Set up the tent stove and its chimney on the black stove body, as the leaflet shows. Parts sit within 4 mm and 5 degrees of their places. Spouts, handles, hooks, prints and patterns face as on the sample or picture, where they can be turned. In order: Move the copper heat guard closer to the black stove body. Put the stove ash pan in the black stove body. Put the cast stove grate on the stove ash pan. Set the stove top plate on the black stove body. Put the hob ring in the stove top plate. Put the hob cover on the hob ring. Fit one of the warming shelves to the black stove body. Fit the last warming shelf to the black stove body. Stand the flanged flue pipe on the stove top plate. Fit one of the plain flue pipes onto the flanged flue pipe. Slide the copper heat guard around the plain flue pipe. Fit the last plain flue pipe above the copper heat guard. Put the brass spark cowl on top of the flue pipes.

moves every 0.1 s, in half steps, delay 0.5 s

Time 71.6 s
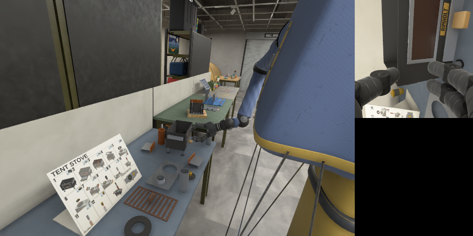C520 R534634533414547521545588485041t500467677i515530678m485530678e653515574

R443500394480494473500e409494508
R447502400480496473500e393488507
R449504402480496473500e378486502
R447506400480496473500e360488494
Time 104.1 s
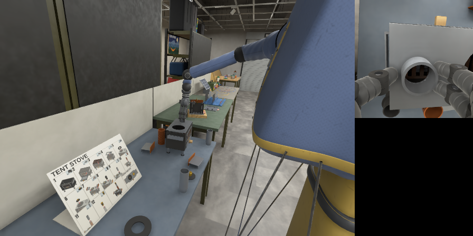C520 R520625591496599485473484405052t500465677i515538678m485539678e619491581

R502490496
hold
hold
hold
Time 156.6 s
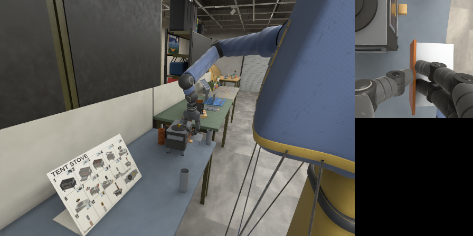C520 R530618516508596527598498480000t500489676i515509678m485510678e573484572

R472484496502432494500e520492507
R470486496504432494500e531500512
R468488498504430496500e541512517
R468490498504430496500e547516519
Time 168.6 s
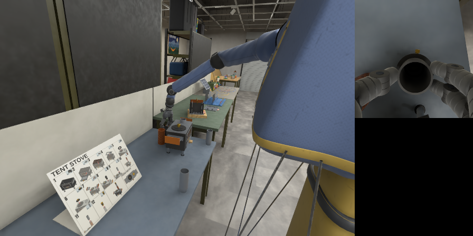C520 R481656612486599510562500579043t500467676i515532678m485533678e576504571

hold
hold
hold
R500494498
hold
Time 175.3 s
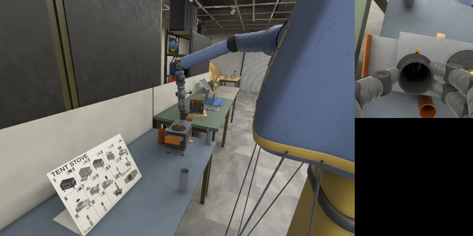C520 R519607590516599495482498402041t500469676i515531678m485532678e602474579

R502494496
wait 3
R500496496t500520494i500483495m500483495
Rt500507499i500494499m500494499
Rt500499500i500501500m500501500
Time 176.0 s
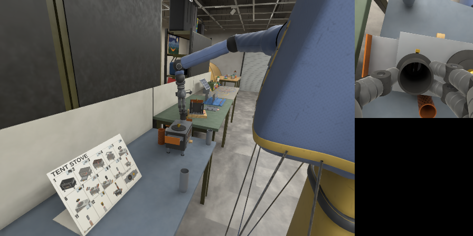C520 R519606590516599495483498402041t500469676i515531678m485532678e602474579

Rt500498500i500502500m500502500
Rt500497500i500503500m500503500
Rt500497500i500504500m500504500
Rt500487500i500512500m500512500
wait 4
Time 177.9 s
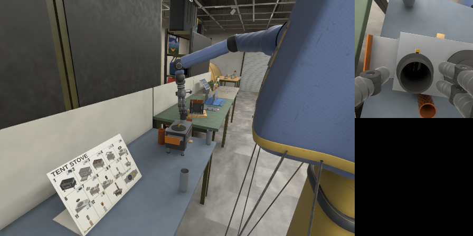C520 R519604590516599495483498402071t500453676i515545678m485546678e603473579

R572528479518438505500e586512502
R564528478518438503500e580516499
R562528480520438501500e580520497
R560530480522440500500e580536495
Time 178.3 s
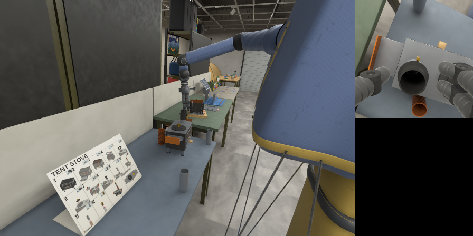C520 R528599588511599505508504400071t500453676i515545678m485546678e618471581

R559528482522442496500e579540491
R559528482524442494500e573534493
R559530482527440492500
R559530482529442490500
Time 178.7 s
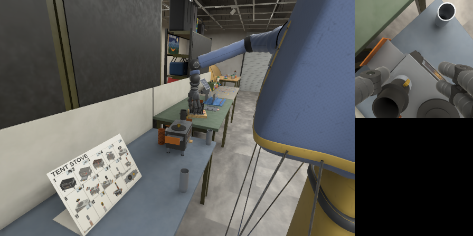C520 R541605584502598521551517415071t500453676i515546678m485546678e635474580

R559532482529444488500
R557530482529446486500
R557530484527450484500
R551526485525458484500
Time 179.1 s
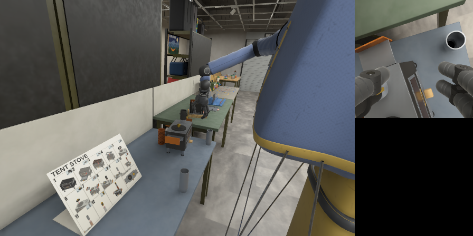C520 R553612581494593537581526448071t500453676i515546678m485546678e650480579

R545524485523464486500
R539522487521470487500
R539520489519472489500
R535518490517476491500
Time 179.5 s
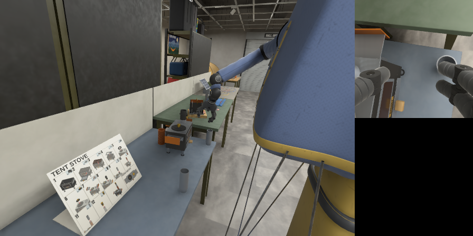C520 R565618579486585551597523489071t500453676i515546678m485546678e663485575

R533516492515480491500
R529516492513482491500
R529518492513480491500
R522522500513484493500
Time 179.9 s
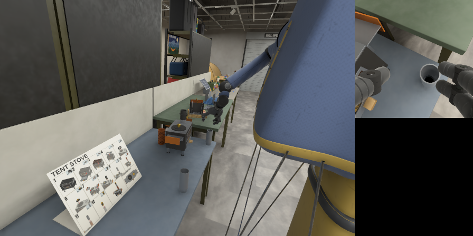C520 R573624577481578560598513514071t500453676i515546678m485546678e673487572

R512530507510488497500
R501526508
R500512504502496500500
R500500498
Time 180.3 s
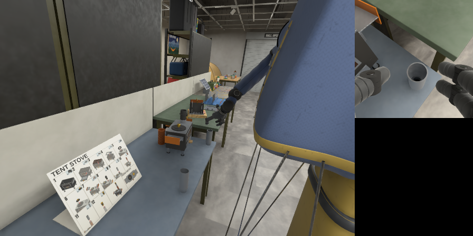C520 R580628575479574564596503529071t500453676i515546678m485546678e679488569

hold
hold
hold
hold
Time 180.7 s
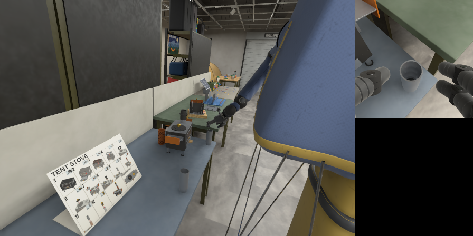C520 R581633577477571566594499534071t500453676i515546678m485546678e675490571

R498500498
hold
hold
hold
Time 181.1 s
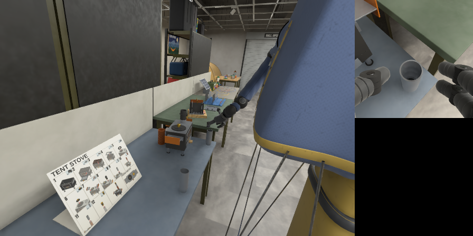C520 R581633577476571566594499534071t500453676i515546678m485546678e675490571

R498512502
R493528510
R489548517500500502500e459524511
R489560521e461534509
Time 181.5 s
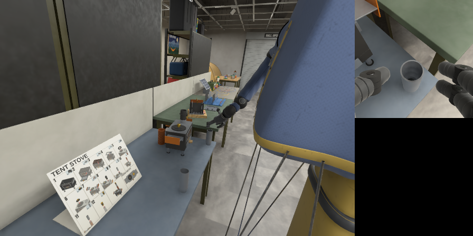C520 R581633577476571566594499534071t500453676i515546678m485546678e675490571

R493564520e463538508
R491556517e468534506
R495536512e480524503
R498522506e488516501
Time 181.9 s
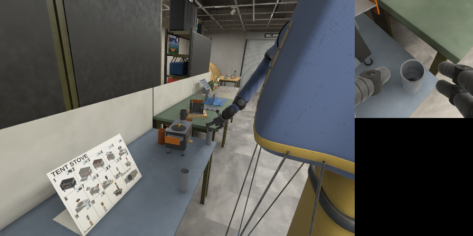C520 R579638579476571566594500534071t500453676i515546678m485546678e669492573

R500512502e496510500
Re498504500
hold
hold
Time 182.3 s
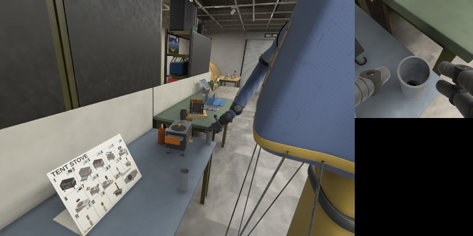C520 R578650583476571566594500534071t500453676i515546678m485546678e663499574

hold
hold
R502496498
hold
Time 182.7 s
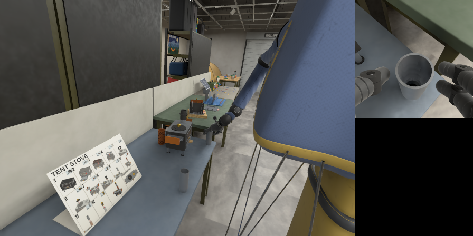C520 R578652584476571566594500534071t500453676i515546678m485546678e662501574

R502496498
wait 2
Rt500503500i500497500m500497500
Rt500505500i500495500m500495500
Rt500505500
Rt500505500i500495500m500495500
Rt500505500i500495500m500495500
Rt500505500i500495500m500495500
Rt500505500i500495500m500495500
Rt500505500i500495500m500495500
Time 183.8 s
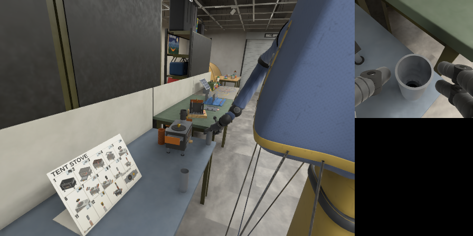C520 R578652584476571566594500534065t500456677i515543678m485543678e662500574

Rt500505500i500495500m500495500
Rt500505500i500495500m500495500
Rt500501500i500495500m500495500
Rt500509498i500494499m500494499
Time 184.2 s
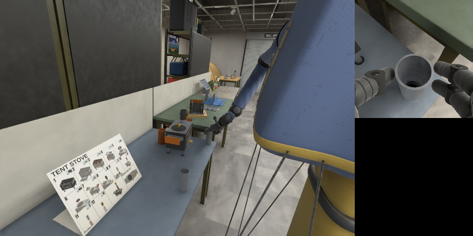C520 R578652584476571566594500534054t500461677i515537678m485538678e662500574

Rt500519494i500487496m500487496
Rt500529489i500480493m500480493
hold
Rt500528490i500479493m500479493
hold
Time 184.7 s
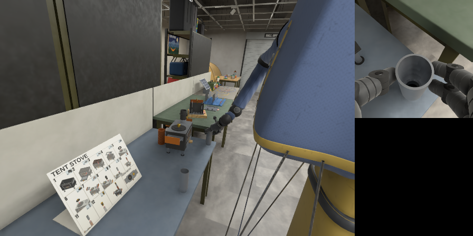C520 R578652584476571566594500534046t500465677i515532679m485533678e662500574

Rt500527491m500478494
hold
R502494498
R502482498
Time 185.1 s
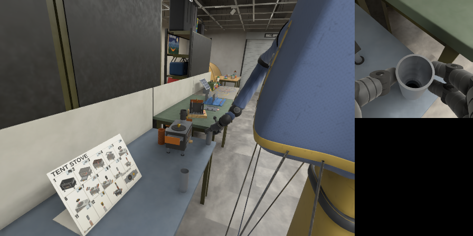C520 R578652584476571566594500534042t500467676i515532678m485532678e662500574

R500464498
R498436498
R496410498500498500500
R488392497500494500500
R480382499500494500500
R470380500500494500500
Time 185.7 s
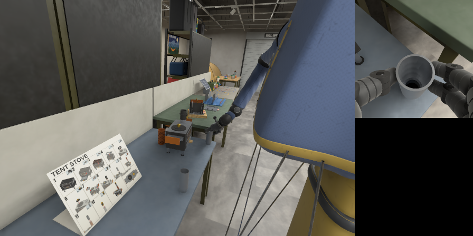C520 R578650584476571566594500534042t500467676i515532678m485532678e664499574

R462382499500492500500
R454386501500492500500
R446388502500492500500e523488492
R438392502498494498500e496502502
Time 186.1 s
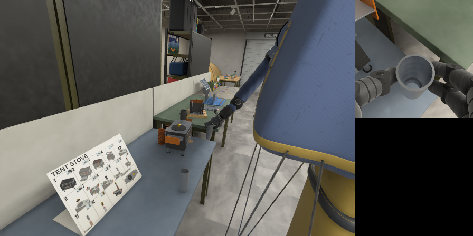C520 R576632584474571565593500536042t500467676i515532678m485532678e679489570

R432396501498494498500
R416388500500492498500
R406386502500492498500
R406402502500494498500
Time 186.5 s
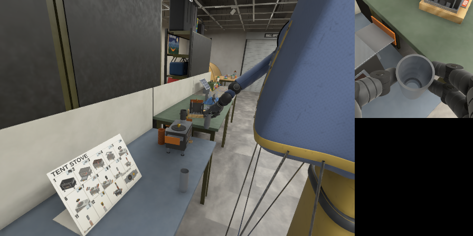C520 R568608585471571564591500542042t500467676i515532678m485532678e687483566

R406418500500494498500
R400428499500494500500
R396438499500494500500
R404462499
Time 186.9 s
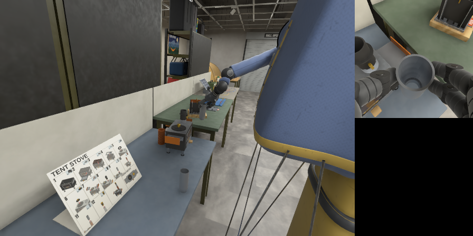C520 R553588586467572561588500547042t500467676i515531678m485532678e679483570

R416486498500496500500
R450512497
R482524497502498500500
R502520494
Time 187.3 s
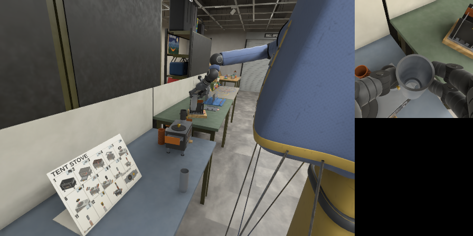C520 R534572587465572559586500551042t500467676i515531678m485532678e661483576

hold
hold
hold
R498496496
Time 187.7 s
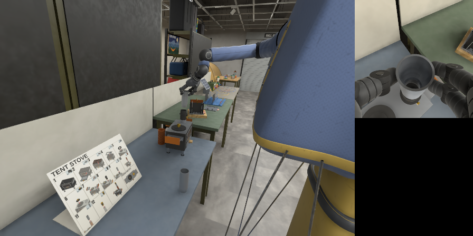C520 R519572588464573558585500553042t500467676i515531678m485532678e649484579

hold
hold
R500496496
hold
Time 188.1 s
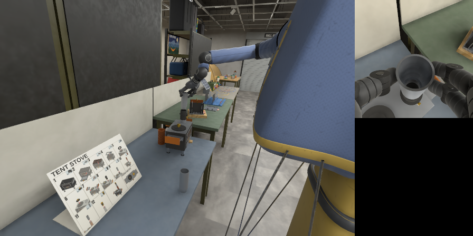C520 R520574587464572559585500553042t500467676i515531678m485532678e649484579

hold
hold
hold
R502498496500500498500
R502500496498500498500
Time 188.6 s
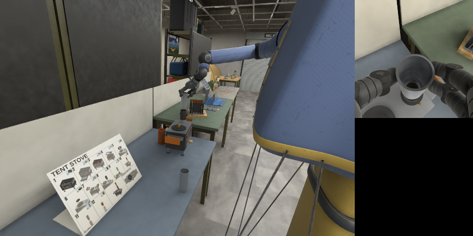C520 R519574587464572559585500553042t500467676i515531678m485532678e649484579

R500502498
R500504498498502498500
R502506496
R500506494
R500508494
R502508496
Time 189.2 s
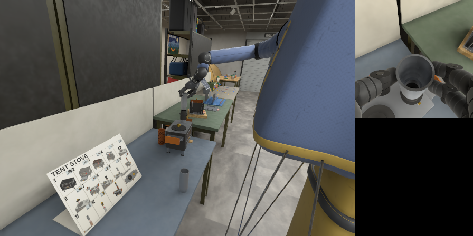C520 R519575588464573558585499553042t500467676i515531678m485532678e648484579

R502508496
R502508496
R500510496
R500512496
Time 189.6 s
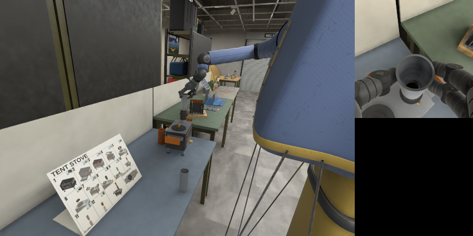C520 R519577588465574558585499553042t500467676i515531678m485532678e647485579

R502512496
R502514496
R500514496
R500514496
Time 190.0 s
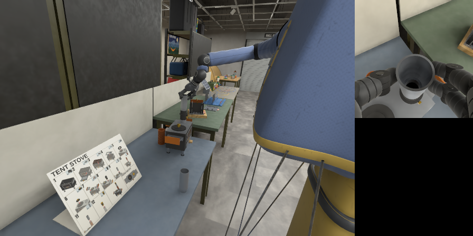C520 R519579588465574558585499553042t500467676i515531678m485532678e647485579

R500512496
R502512496
hold
hold
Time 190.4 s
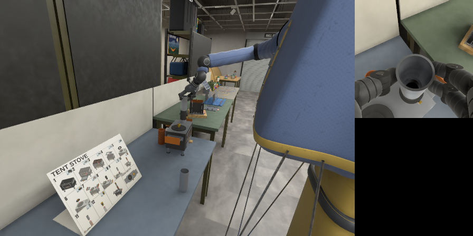C520 R519582588465574558585499552042t500467676i515532678m485532678e647486579

R500496498500500500500
hold
hold
hold
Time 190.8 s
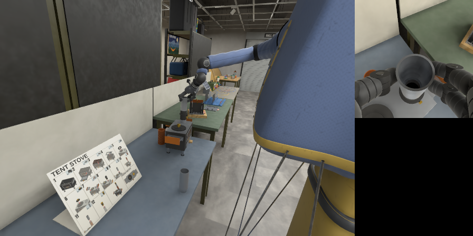C520 R519583587465574558585499553042t500467676i515531678m485532678e647487579

hold
hold
Rt500516496i500487497m500486497
Rt500503500i500498500m500498500
Rt500499500i500501500m500501500
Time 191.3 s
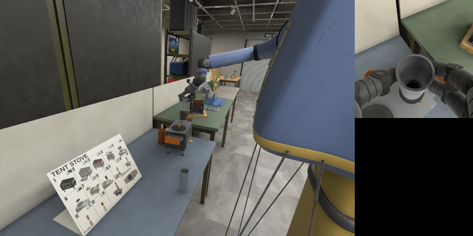C520 R519583588465574558585499553045t500466677i515533678m485533678e647487579

Rt500498500i500502500m500502500
R500498496t500497500i500503500m500503500
Rt500494500i500506500m500507500
Rt500485500i500515500m500515500
Rt500485500i500515500m500515500
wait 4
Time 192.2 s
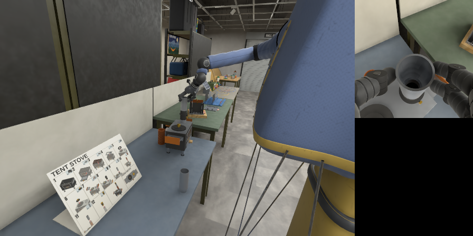C520 R519583588465574558585499553058t500459677i515539678m485540678e647487579

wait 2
R502490494
R505476490
R509454485
R509430483
R496424500496498496500
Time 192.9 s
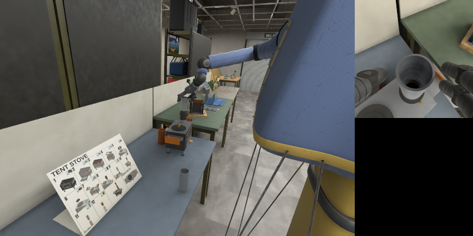C520 R519583588465574558585499553080t500448676i515550678m485550678e647487579

R461444539489494489500
R429484567479492481500
R413526564472490474500e411494512
R411554544468486474500e395498509
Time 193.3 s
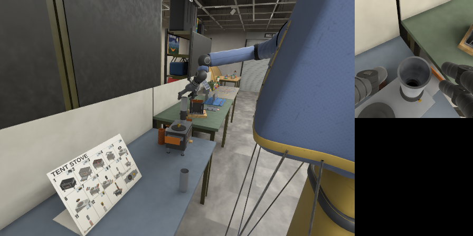C520 R521575586465574558585499553080t500448676i515550678m485550678e648485579

R416572520466484474500
R424584501466486476500
R429586485467486478500
R436594472475488482500
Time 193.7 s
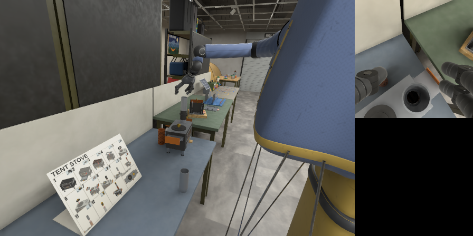C520 R509571596472585545582497558080t500448676i515550678m485551678e637483580

R441596458485492491500
R447598448
R454598441500500500500
R462598435
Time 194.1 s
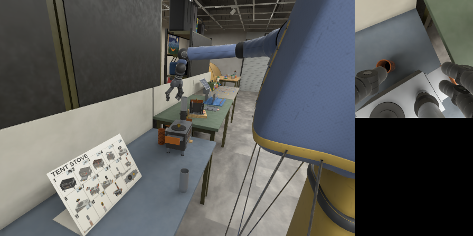C520 R492589598485597520574498567080t500448676i515550678m485551678e612486581

R472598438e453546483
R483588451
R492568473
R499544490
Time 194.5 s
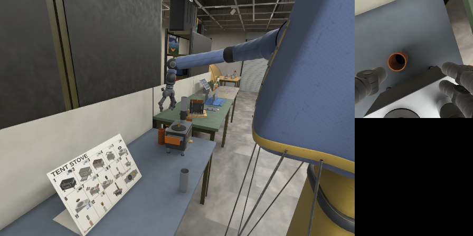C520 R481610589489599512572500569080t500448676i515550678m485551678e595495577

R502520498
hold
hold
hold
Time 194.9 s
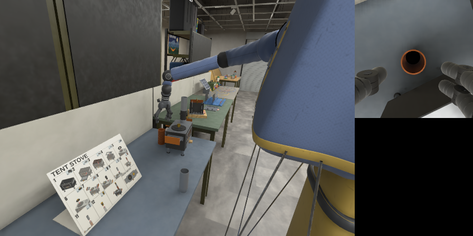C520 R476629579489599512572499569080t500448676i515550678m485551678e587504574

R498512498
R498532502
R498556504498498500500
R496566506
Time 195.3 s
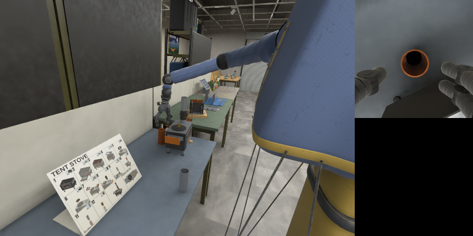C520 R476632579488599512572500569080t500448676i515550678m485551678e586505574

R496562502500500502500
R496550498
R500534500
R502524498
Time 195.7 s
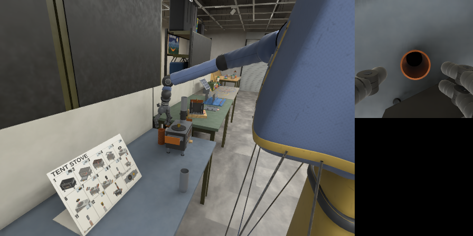C520 R475639580489599512572500570080t500448676i515550678m485551678e584508573

R500510498
hold
R500498498
hold
